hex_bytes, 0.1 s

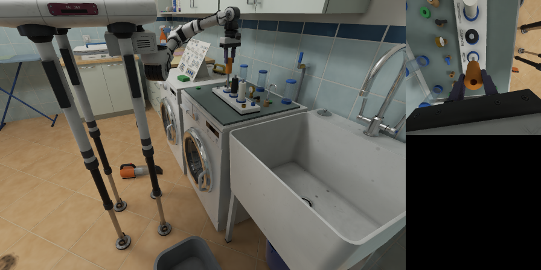R 147 232 1151, 0 100 0, -86 0 -52, 35. Base. Camera 1307, 0 53 85, 100 1 0

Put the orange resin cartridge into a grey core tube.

7FF800842800800800FFE800800800
